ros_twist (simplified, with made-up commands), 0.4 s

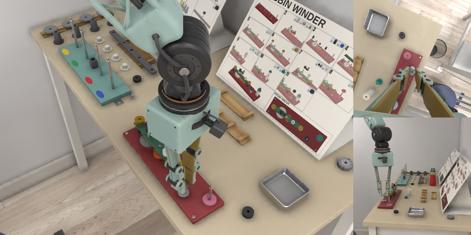R 649 -429 901, 0 0 -100, -97 -26 0, 23. Camera 358 -846 1602, 39 59 -71, 83 -56 -1

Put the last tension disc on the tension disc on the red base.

twist: {linear: {x: 0.001, y: 0.001, z: -0.023}, angular: {x: 0.00, y: 0.00, z: 0.00}}
gripper: {position: 0.020}
